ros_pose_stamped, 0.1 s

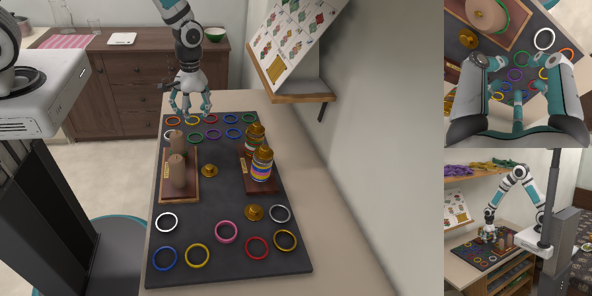R 465 150 977, 0 -1 -100, 33 94 -1, 66, tips 0 -41 147, 39 -13 146, 24 33 146, -24 33 146, -39 -13 147. Base. Camera 473 -573 1464, 10 73 -67, 99 -11 3
pose: {position: {x: 0.4650, y: 0.1503, z: 0.9773}, orientation: {x: -0.170, y: -0.985, z: 0.005, w: 0.000}}
gripper: {position: 0.0662}
thumb: {thumb_x: 0.0000, thumb_y: -0.0411, thumb_z: 0.1470}
index: {index_x: 0.0388, index_y: -0.0127, index_z: 0.1464}
middle: {middle_x: 0.0241, middle_y: 0.0335, middle_z: 0.1464}
ring: {ring_x: -0.0240, ring_y: 0.0331, ring_z: 0.1464}
little: {little_x: -0.0390, little_y: -0.0128, little_z: 0.1468}
base: {forward: 0.0000, left: 0.0000, turn_left: 0.000}

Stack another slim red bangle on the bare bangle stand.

pose: {position: {x: 0.4850, y: 0.1903, z: 0.9522}, orientation: {x: -0.234, y: -0.972, z: 0.002, w: -0.001}}
gripper: {position: 0.0661}
thumb: {thumb_x: 0.0000, thumb_y: -0.0412, thumb_z: 0.1470}
index: {index_x: 0.0393, index_y: -0.0132, index_z: 0.1463}
middle: {middle_x: 0.0242, middle_y: 0.0335, middle_z: 0.1463}
ring: {ring_x: -0.0240, ring_y: 0.0329, ring_z: 0.1463}
little: {little_x: -0.0391, little_y: -0.0127, little_z: 0.1468}
base: {forward: -0.0001, left: 0.0000, turn_left: 0.000}
